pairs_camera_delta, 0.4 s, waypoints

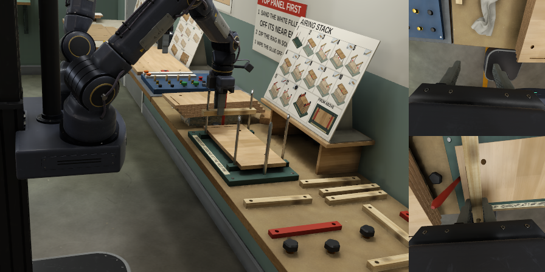R 47 -84 1598, -8 93 36, 33 36 -87, 21. L -160 -337 1890, -8 93 36, 32 37 -87, 66. Base. Camera 606, 8 -93 -36

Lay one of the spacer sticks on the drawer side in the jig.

R: position x=-4 y=+45 z=+17 rotation rx=+0.2 ry=+0.1 rz=-0.2 grip=-21 | L: position x=+1 y=+1 z=+0 | base forward=+0 left=+0 turn_left=+0.0
